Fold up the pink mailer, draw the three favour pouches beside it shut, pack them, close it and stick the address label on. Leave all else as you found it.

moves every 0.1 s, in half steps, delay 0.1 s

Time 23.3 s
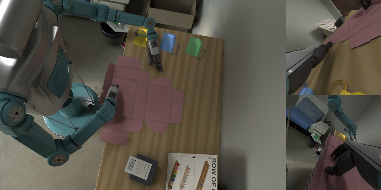C572 R479774338495598520532483593037t515521624i521573625m504573625e423745259 L537785399511595472468530590030t555396575i526356597m504346602e459733440

L500504500
R500510500 L500506500
L500506500498500501500
Rt499498500 L500504500
Rt499498501 L500504493
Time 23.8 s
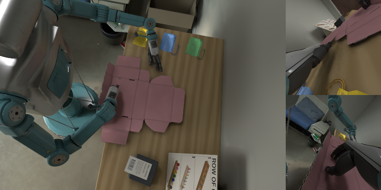C572 R479774338495598519532483593036t516522624i521573625m504573625e423745259 L537786399510595471468531589030t555396575i526356597m504346602e459733439

L501502462
Rt499498501 L504502426
R500508500 L508500408
Rt499497500 L508500406
L507500407
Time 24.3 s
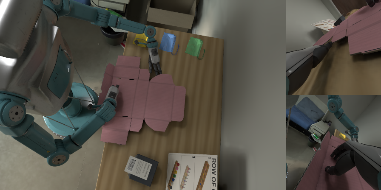C572 R479774338495598519532483593037t516521624i521573625m504573625e423745259 L538786384510595471468531589030t555396575i526356597m504346602e460735434

L505500414
R500502500 L503498445
R500498500 L501500479
R500496500t498497501
R502488499 Li501500500
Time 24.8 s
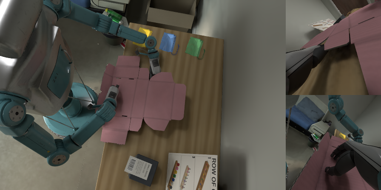C572 R479774338495598519532483593039t515519624i521573625m504573625e423745259 L539786370510595471468531589030t555396575i526356597m504346602e463736425

R514456492t500501500
R527428479500498497500t501502499
R523436447501496494500
R509464416502494493500
R498486396503494490500
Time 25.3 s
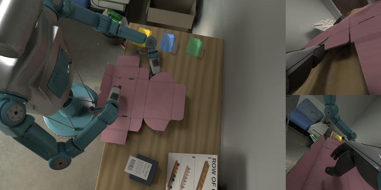C572 R483762331498598520530482594038t515520624i521573625m504573625e428741255 L539786370510595471468531589030t555396575i527356597m504346602e463736425

R494494394504492489500
R494498394504492489500
R496500400503492490500 Li499500500
R497500437
R497500477
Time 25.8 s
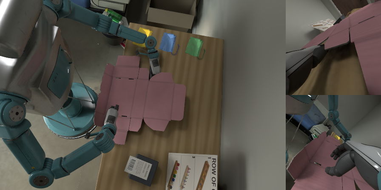C572 R482761304506597523522476595038t515520624i521573625m504573625e416734238 L539786370510595471468531589030t555396575i527356597m504346602e463736425

Li500501500
R501500502500500500500
hold
hold
Rt505502501i500504501m500501501 Li500499499
Rt528515499i501521500m500513503
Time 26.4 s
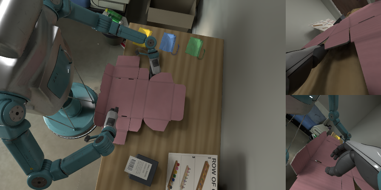C572 R482761303506597524522476595038t515520624i521573625m504573625e415733237 L539786370510595471468531589030t555396575i526357597m504346602e463736425

Rt548536486i503542493m500538502
Rt547555469i505557477m500557492
Rt521562457i504543477m500558478 Li501500500
Rt493551462i502523483m500536480
Rt486529478i501509492m500516489
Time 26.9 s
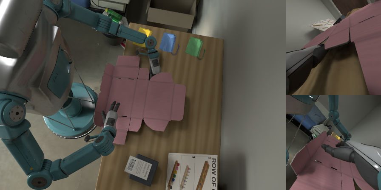C572 R482761303505597523522476595043t573573597i526632608m504631620e415733237 L539786370510595471468531589030t555396575i527357596m504346602e463736425

Ri501507493m500508493
Rt493504498m500507494 Li500500501
R499526498t495502500
R499570498t497501501 Li499501502
R500604500t500501500 Li499501501
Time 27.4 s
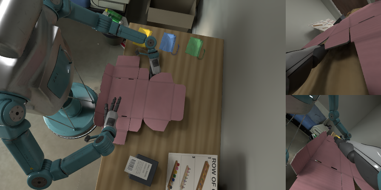C572 R482763303506597523522476595030t556603575i527644597m504653603e415733237 L539786370510595471468531589030t555396575i527356597m504346602e463736425

R500614500 Li499500500
R500594500
R500560500
R500536500
R497530500m500496504
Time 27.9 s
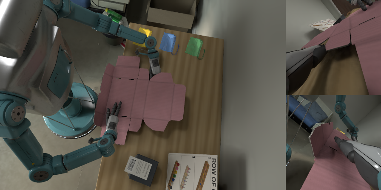C572 R482786303505597524522475594031t555604574i527644597m504655600e411740244 L539786370510595471468531589030t555396575i526357597m504346602e463736425

R498532501m500496504 L506494498494502495500t499499500i501500499
R498536501m500494507 L515486496482510489500
R497532500m500494507 L519480495474514482500t500499500
R497526500i499495506 L518476494476516478500i500500501
Ri499494507m500491512 L515476493481518475500t501501500i500499500
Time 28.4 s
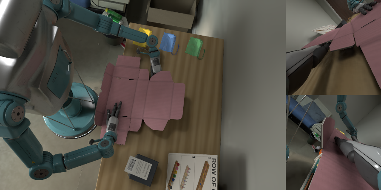C572 R482791303507596528521471593036t555604574i528648590m504661590e411741246 L542784369515590460475543587029t555396574i527357597m504346602e464735423

Rm500489515 L512476493483518471500t499500500
Rm500487516 L511476494486518468500t501500500
Ri499493509m500486518 L511474494491518469500t500500499i500501501
Ri498493509m499484519 L510472493495518466500t501500499
Ri498492510m499483520 L508472494496518468500
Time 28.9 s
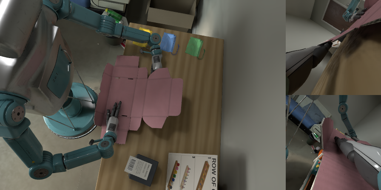C572 R482791304508595530521469593036t555604574i528648590m505662590e410742246 L545777367530578445503557582030t555396575i527357598m504346602e469732419

Ri498492510m499482521 L505474494497518467500i500500499
Ri498491511m499482521 L505472494497518467500t502500499i500499498
Ri497491511m499481521 L504470495499518466500i500498497
R496520495i497490512m499481521 L498464497502516466500t500499500i500497496
Ri497489512 L493462498505516466500
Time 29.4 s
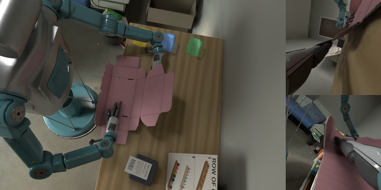C572 R483791304508595530521469593033t555604574i527646593m504658595e410742246 L547770365542565437533554577029t557397574i527358598m504346602e472728417

Ri498489512m500482519 L489460496506516468500t498499500i500498497
Ri498488512m500480520 L489460496506516468500t496499500i500498498
Rm501479520 L489462498505516466500t495499501i500498498
Rm501479520 L483462498506518465500t500500501e489506526
Ri499489511m501479519 L472462496509518468500t502501500i500499500
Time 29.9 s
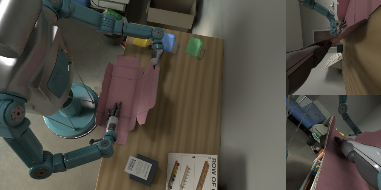C572 R483790304508595530521469593031t555604574i526644596m503655600e411742246 L545759364552553433558535573029t553395574i527356596m504346602e468732421

L462464496511518469500
Rm501479518 L458464497510518467500t499499500i500500501
L449470499507518467500i501499498
L437478500507516467500i501499499
L426488501507512467500t501500499i501500500
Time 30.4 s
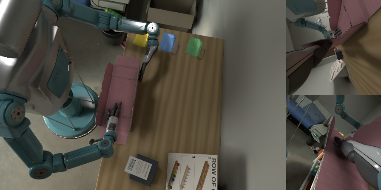C572 R483790304508595530521469593030t555604574i527643597m504654601e410742246 L535749363556543429576508565030t555396575i526356597m504346602e462735430

L416496501508510464500i501499499
L423504501506508468500i501498497
Rm501479518 L441510502501506479500t502500498
Ri498490509 L460514503499504486500i500499498
Rm502479518 L464518502497502487500
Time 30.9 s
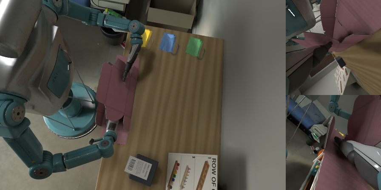C572 R483790305508595530521469593029t555604574i527643597m504654601e411742246 L516748363561531427579483559030t555396575i527356597m504346602e446742440

Ri498491509 L471514502497500490500t500499499i500499498
Ri498491509 L486508501t502500499i500499498
Lt500499499i500499498
Lt501500499i500498497
Ri498491509
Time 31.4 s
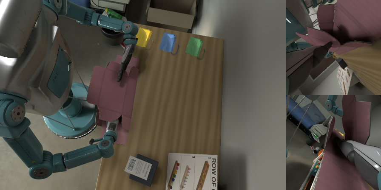C572 R483790305508595530521469593029t555604574i527643597m504654601e411742246 L511750364563526427578478559029t555396575i526359600m504346602e439745442

hold
Rm502478518 Lt502500498
L504502499501500502500
L523502500501496514500t501499498
Ri498492509 L544502502502490529500t503500498
L557502502502486536500t503500499
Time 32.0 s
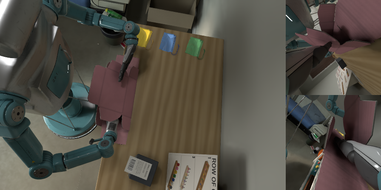C572 R483790305508595530521469593029t555604574i527643597m504654601e411742246 L513750364562530428578483560028t554395573i526359600m504346602e440744441

Ri498492508 L557504502503486538500
Ri498490509 L555512503505486536500t501501501
L555520506507486535500
Ri498492508m502478519 L552524506507486535500
L549526505507486535500
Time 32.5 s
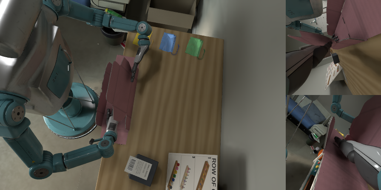C572 R483790305508595530521469593029t555604574i527643597m504654601e411742246 L527754366557553437572505569028t556396574i526359600m504346602e454739436

L543530507508486534500t501500501
L537534509513486533500
L533536510514486532500
Rm502477520 L531536511515486533500t499500500
L528536517517486532500t498499500
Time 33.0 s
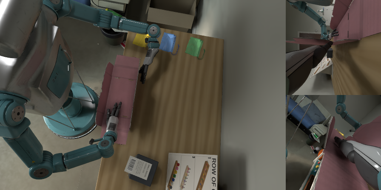C572 R483790304508595530521469593030t555604574i527643597m504654601e411742246 L537763369544573449559519578030t558397574i526359600m504346602e464733430

L525534526520486530500t499499500
Rm501476520 L520532533522486529500
L516528538523486527500
Ri497492508 L503518543525484523500t501500500
L491504547527480519500
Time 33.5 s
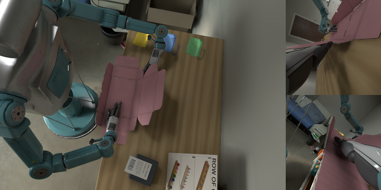C572 R483790304508595530521469593030t555604574i527643597m504654601e410742246 L541771378527591468543518588029t557396574i526359600m504346602e473725425

L482496552529478515500t499500500
Rm502476520 L480492553529478515500t497499500
L477492553529480515500t496499500
Ri498493507 L477492553528480517500t499499500
Rm502475520 L479492551528478514500
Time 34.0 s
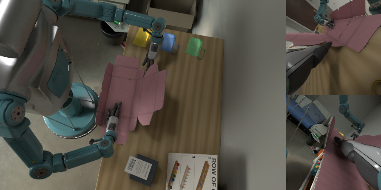C572 R483790304508595530521469593030t555604574i526643597m504654601e410742246 L535770393517598497524498597028t554395574i526359600m504346602e470725435

L479494551528478514500
L479494551528478517500
L480494550527480515500
L489496531517488509500
hold
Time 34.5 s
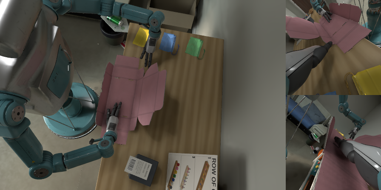C572 R483790305508595530521469593029t555604574i527643597m504653602e410742246 L529768407503597523507477597028t556396574i526359600m504346602e467722442

Ri498494507
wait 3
Ri498493507
L503502498
hold
Ri498495505
Ri498494505m503475520
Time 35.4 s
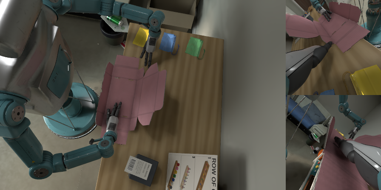C572 R483790305508595530521469593029t555604574i527643597m504653602e410742246 L529768407502597524507476597028t556396574i526359600m504346602e467722442

hold
hold
L491508469510488500500
Ri498495506 L479512443520480500500
Rm502475520 L465502454520482500500
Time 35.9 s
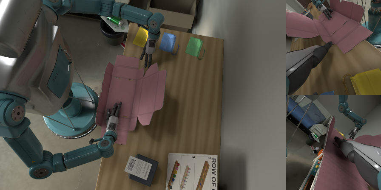C572 R483790305508595530521469593029t555604574i527643597m505654602e410742246 L527769403501596528502472596028t556396574i526359600m504346602e467723442

L454486482513490500500
L446482501i501498497e475502537
L442488504
Rm502474521 L440496498i501498496
L440498490i501497495
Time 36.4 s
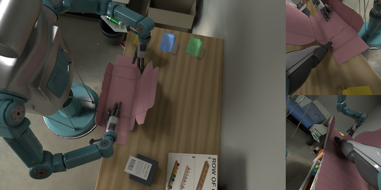C572 R483790304508595530521469593030t555604574i527643597m505654601e410742246 L514766400499593536495464593028t556396574i526359600m504346602e462725446

L444494480498506501500i502497495
L451488472500510503500i502497494
L464480462501514502500i502496494
L479474453500516500500i502498494
L502478446498514501500i500499498m501499498
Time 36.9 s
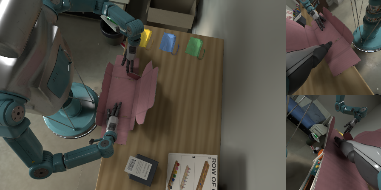C572 R483790304508595530521469593030t555604574i527643597m505654601e410742246 L502763393502593536502464593029t556396574i527356596m504347603e458727449

L519486445500514503500i499501502m501499498
L532496446501510502500i499500502
L537504447500508500500i500501502
Rm502473522 L541514451
L538514464
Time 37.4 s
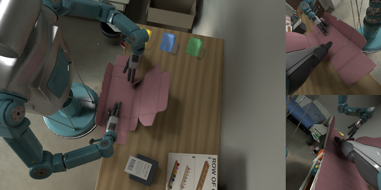C572 R483790304508595530521469593030t555604574i527643597m505654601e410742246 L508761380504593536512464593029t556396574i527356596m505347602e467727437

L511484492m499499500
L479446521
Rm501473522 L463422541499498498500m499500500e499464558
L456424548e499444574
L442460556501498502500e477460583
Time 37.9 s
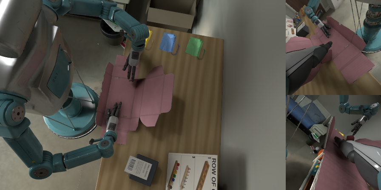C572 R483790304508595530521469593030t555604574i527643597m504654602e410742246 L505750382505594535511465593029t556396574i527357597m504347603e469723438

Rm501472522 L427502563m500501500
L418526567m500501500
Ri498495506 L419532569m500501500
Rm502472522 L418534567m500495494
L420534566m500494493
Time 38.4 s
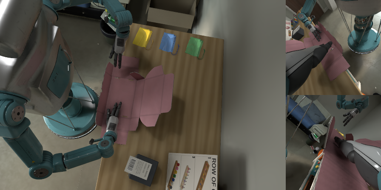C572 R483790304508595530521469593030t555604574i527643597m504654602e410742246 L486752399505593535510464593026t556396574i527357597m504353609e456717460

L423538561501502502500
L430544551
L462554516m500501500
L497558487
L533530480498500501500m500496495
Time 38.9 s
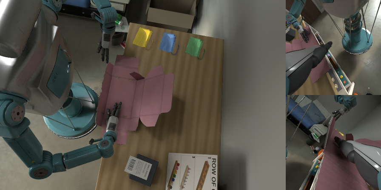C572 R483790304508595530521469593030t555604574i526643597m504654602e410742246 L470764410505593536511464593027t556396574i527357597m504351608e437707476

L550496487m500494493
L557480486m500494492
L557482476m499495494
Ri498494505m502471522 L551484464m499496494
L539484452m499496494
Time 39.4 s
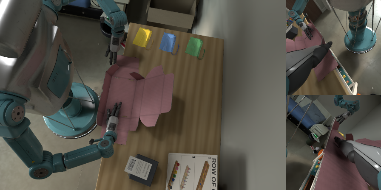C572 R483790304508595530521469593030t555604574i527643597m504654602e410742246 L482763405504593535512465593028t556396574i527357597m505349605e445716468

Ri498496504 L519484445m499496494
Ri498495505 L502482440m498496493
Ri498496504 L488488438m498496492
Ri498495505m501472521 L482496441
L478508441m500500497
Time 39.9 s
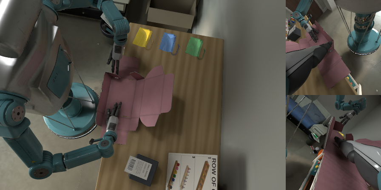C572 R483790305508595530521469593029t555604574i527643597m504653602e410742246 L484759390505593536512464593029t556396574i527357597m503347602e455722457

L473518445i499500501m500496493
L470528450m501499500
L471528462i500499499m501499501
Ri498495506 L492492489m501500502
L517448515m500503504
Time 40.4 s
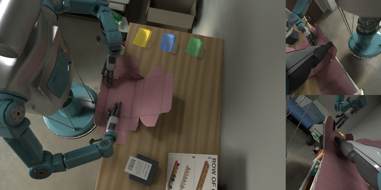C572 R483790305508595530521469593029t555604574i527643597m504653602e410742246 L477764379504593535512464593030t556396574i526357597m504344598e458729448

Ri498495505 L527420529
Ri499496504 L523418537498500501500m500502503e513468517
Rm502473521 L510456556487496503500e469480551
L494502575475492504500
L483536586470488503500
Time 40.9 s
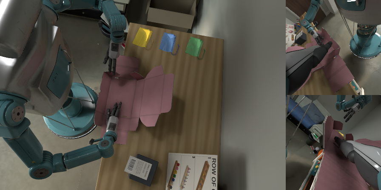C572 R483790305508595530521469593029t555604574i527643597m504653602e410742246 L481749389503596529510471595030t556396574i527356596m504346602e458722453

L480548583468488501500
L478550567470488503500
L476544551471488502500
Ri498496505 L475538534474488499500
L476532518479490499500e462430529
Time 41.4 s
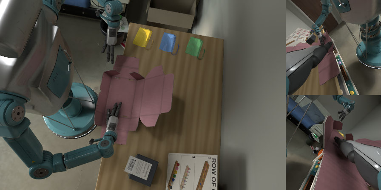C572 R483790305508595530521469593029t555604574i527643597m505653602e410742246 L475760406500600502500498600029t556396574i527356596m504347602e430707478

L477528510480490497500e468454517
Ri498496504m501473522 L474530505479490499500e452494509
Ri498497504 L465536507476486498500e415544497
L460540510470484497500e387570483
L458542512470482497500e383570471
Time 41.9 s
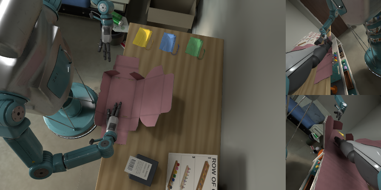C572 R483790304508595530521469593030t555604574i527644596m504654601e410742246 L467768407504598481489520597029t556396574i527356596m504347602e416701482

Ri498493507 L459542509470482497500e392562461
Ri499493507 L459544506470484497500e402556454
Ri499494506m502472522 L465534504475488497500e427542457
Ri499497503 L481518502486492498500
hold
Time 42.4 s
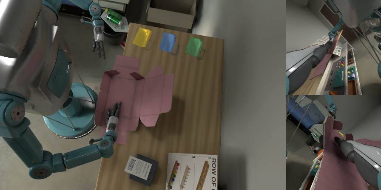C572 R483790304508595530521469593029t555604574i526643597m504653602e410742246 L457777409512590458477544587029t556396574i527356596m504347602e390716472

L502502499501500502500
hold
L503504498
L506538495497500500500
L511580494493500498500
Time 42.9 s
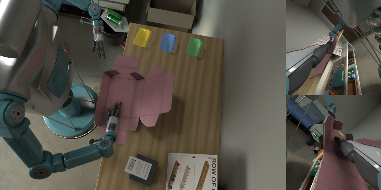C572 R483790304509595530521469593030t555604574i527643597m505654602e410742246 L457778408511590457477544587029t556396574i527356596m504347602e388717471

L515602493490500497500
L520602490490500497500
Rm501472521 L534574482492502499500
L552542473497504500500
L563516470500504500500
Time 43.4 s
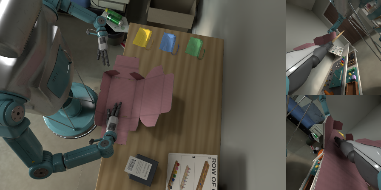C572 R483790304509595530521469593030t555604574i527643597m504654602e410742246 L463800405513585450479552583029t556396574i527356596m504347602e395735459

L562502473501504502500e560520492
L544478482e538500507
L523456490e512484519
L514446489e504482522
L521448484500502500500
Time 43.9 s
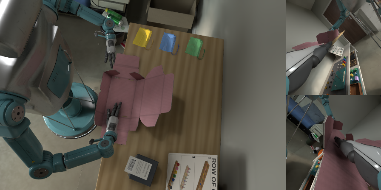C572 R483790304508595530521469593030t555604574i527644597m504654601e410742246 L474796400511586450480551584029t556396574i527356596m505347603e406738459

L529452478499506498500
Rm501472522 L534458472499510498500m499497497
Ri499496504 L540468467498516501500
L547474469498522501500
L549478472500524500500m499495494
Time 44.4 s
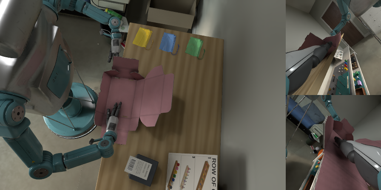C572 R483790304508595530521469593030t555604574i527643597m504654601e410742246 L482785394507586449489551585029t556396574i527356597m505348604e414736461

L548476474500522500500m499495493
L543468480500518500500
L536458488500516500500
Ri500496504 L531450491501514502500m500499498
L527448492503512500500
